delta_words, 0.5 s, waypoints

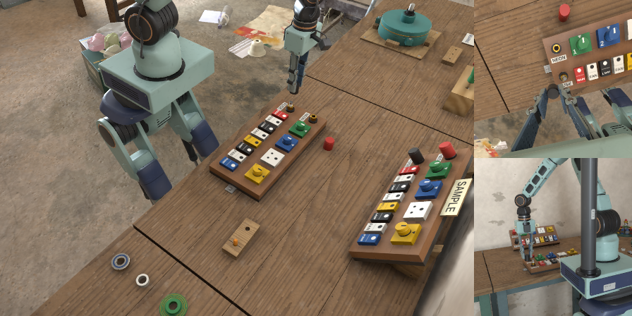R 187 669 927, 0 100 0, -62 0 -79, 27. Base. Camera 777, 1 74 68, 100 -2 0

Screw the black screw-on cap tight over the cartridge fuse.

R left 10 near 36 ccw 35 close 11 B500500500
